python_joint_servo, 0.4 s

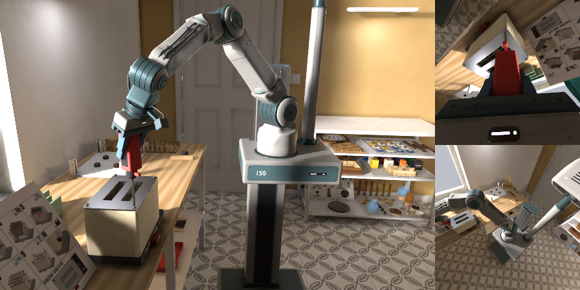R joints 57 37 24 83 -41 68 107, 436 -453 343, -24 -33 -91, 81 -59 0, 42. Torso joints 599. Base. Camera 1295 -211 623, -96 -1 -29, -1 100 1
arm.servo_j([0.995, 0.642, 0.415, 1.455, -0.724, 1.185, 1.862])
arm.gripper.move(0.042)
torso.move(0.599)
base.move(0.000, 0.000, 0.000)

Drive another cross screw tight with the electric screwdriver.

arm.servo_j([0.991, 0.648, 0.408, 1.461, -0.736, 1.175, 1.874])
arm.gripper.move(0.032)
